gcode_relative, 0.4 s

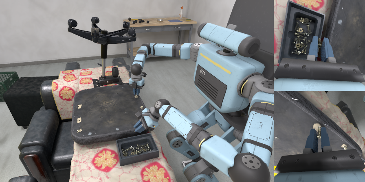R 523 -209 109, 0 0 -100, -81 58 0, 11. L 599 154 129, 65 -10 -75, 9 -97 21, 12. Camera 748 767 753, -19 -82 -54, -97 23 0

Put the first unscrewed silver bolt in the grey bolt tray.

T1 G91 G1 X0.0 Y0.1 Z0.0 A0.0 B0.0 C0.0 S0.1
T2 G91 G1 X34.8 Y37.7 Z-61.8 A11.3 B-3.2 C-12.5 S0.0
